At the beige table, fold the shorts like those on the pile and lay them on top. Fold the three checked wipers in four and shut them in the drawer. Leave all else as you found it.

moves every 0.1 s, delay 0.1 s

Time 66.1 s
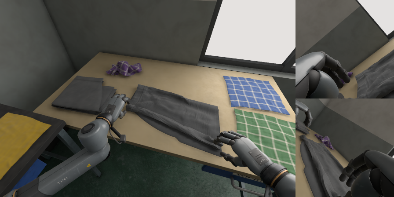C546 R564614304480585550468447578029t517524624i526570625m506570624r485570621e614512230 L472614353518576562479564426029t517476623i526430624m506430624r485430621e393605241 E505545

R500477498e503483497 L500478498e501480511
R500480498e505487498 L500481499e502481510
R501481498e506488499 L500482499e503481509
R501480498e506487499 L500481499e503481509
R500482498e507489499 L500482498e503481509
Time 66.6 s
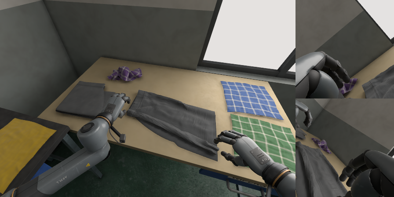C546 R564613304480585550468447578029t517524624i526570625m506570624r485570621e613510230 L472613353518576562479564426029t517476623i526430624m506430624r485430621e392604242 E505545

R500487498e511496498 L500487498e504483508
R501494498e510503497 L500495498e504491508
R501499498 Le503498509
hold
hold
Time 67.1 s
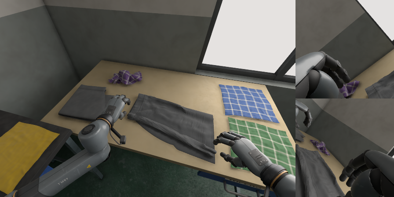C546 R564615304480585550468447578029t517524624i526570625m506570624r485570621e614512230 L472615353518577562479564426029t517476623i526430624m506430624r485430621e393604241 E505545

hold
R500499499500500501500 L500500499
R499496502502501502500
R497493507505503502500
R495489512507505503500
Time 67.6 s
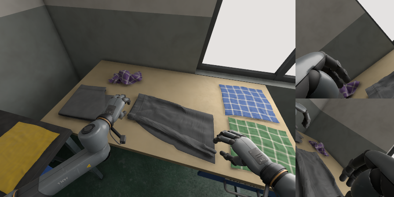C546 R564613305480583552470445578029t517524624i526570625m506570624r485570621e614512230 L472615353518576562479564426029t517476623i526430624m506430624r485430621e393604241 E505545

R495484516509506505500
R496480519511508506500
R499477522513511506500
R502475524513514506500
R507474525513517506500
